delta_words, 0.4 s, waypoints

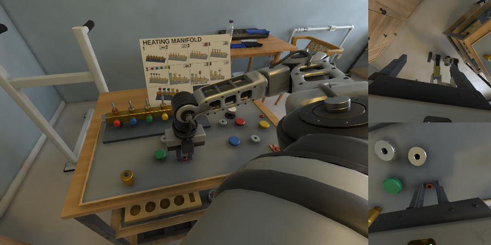R 2 445 305, 0 100 0, 98 0 20, 28. L -425 197 -60, 0 100 0, 69 0 73, 110. Base. Head -47 43. Camera 1270, 0 69 73, 100 0 0

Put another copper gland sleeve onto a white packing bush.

R left 1 down 2 close 15
